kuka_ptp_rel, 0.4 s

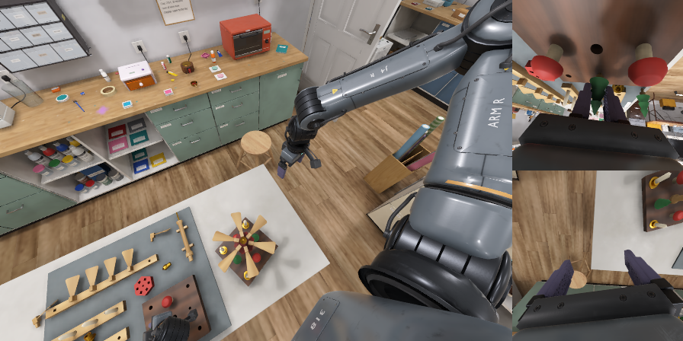R joints -30 128 9 126 -50 12 143, 370 -385 297, 0 0 -100, 0 100 0, 94. L joints 17 57 -76 120 16 -95 118, 324 326 83, 32 53 -78, -86 50 -2, 25. Torso joints 584. Base. Camera 209 -47 861, 37 -35 -86, -69 -72 0

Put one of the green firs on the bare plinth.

L: PTP_REL {A1 0.20, A2 -0.45, A3 -0.66, A4 -1.12, A5 -0.23, A6 0.66, A7 0.67}
L: GRIP(35.5)
